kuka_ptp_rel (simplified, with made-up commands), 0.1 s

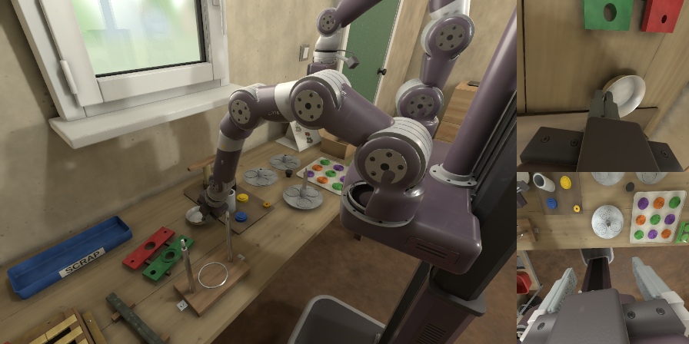R joints -12 -4 6 124 0 53 12, 324 -135 420, 0 0 -100, 0 -100 0, 94. L joints -2 65 29 68 0 -6 90, 569 169 34, 41 -2 -91, 91 -4 41, 5. Torso joints 819. Base. Camera 41 639 666, 46 -71 -53, -83 -56 1

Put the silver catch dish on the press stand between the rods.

L: PTP_REL {A1 0.53, A2 -4.05, A3 1.34, A4 3.57, A5 -0.21, A6 -1.12, A7 0.07}
L: GRIP(0.0)
